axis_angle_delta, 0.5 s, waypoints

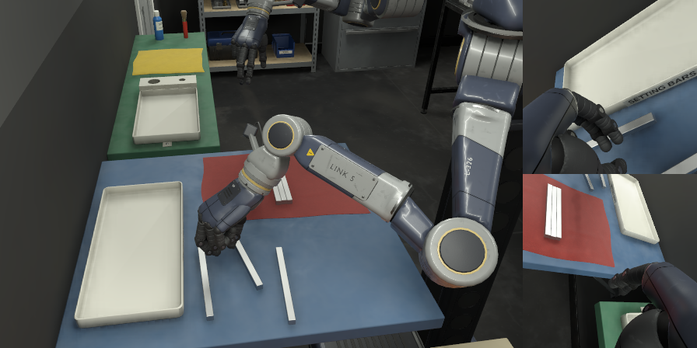R 394 -332 149, 0 0 -100, 51 86 0, 96, tips 15 -12 123, 24 105 124, 6 106 125, -10 40 66, -22 39 60. L 512 216 49, 0 0 -100, -97 -24 0, 14, tips 15 -33 124, 24 -61 125, 6 -61 125, -10 -40 66, -22 -39 59. Base. Camera 518 852 630, -10 -82 -56, -99 12 0

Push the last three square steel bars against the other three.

right position: 0.0 0.0 0.0; thumb: 0.0 0.0 0.0; index: -0.1 0.0 0.0; middle: 0.0 0.0 0.0; ring: 0.0 0.0 0.0; little: 0.0 0.0 0.0
left position: 3.1 3.8 -0.1; rotation: -0.05 -0.01 -1.00 9.1; gripper: 2.4; thumb: 0.0 0.6 0.0; index: 0.0 -0.6 0.0; middle: 0.0 -0.5 0.0; ring: 0.0 0.0 0.0; little: 0.0 0.0 0.0
base: 0.0 0.0 0.0
